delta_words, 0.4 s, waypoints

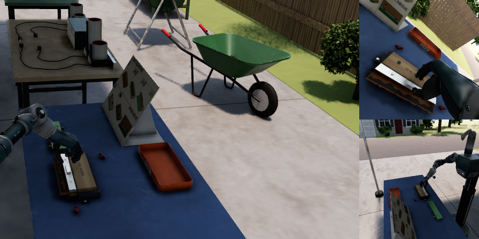R -333 911 1491, 4 100 1, 94 -4 33, 28, tips 15 26 125, 23 68 125, 7 69 125, -10 40 66, -21 39 60. Base. Camera 999, 4 43 90, 100 -8 0

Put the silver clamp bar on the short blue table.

R right 1 down 26 near 2 cw 1 close 1t500502500i500499500m499499500r500500500l500500500 B500500500
